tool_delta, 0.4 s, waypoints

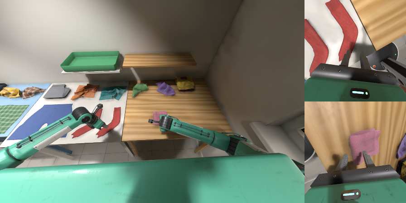R 75 733 361, -3 90 43, -5 -43 90, 49. L -337 669 316, 16 97 19, 79 -1 -61, 31. Base. Head -3 52. Camera 792, 0 78 62, 100 0 0

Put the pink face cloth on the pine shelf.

R500504530488500500505 L500500500 B500500500
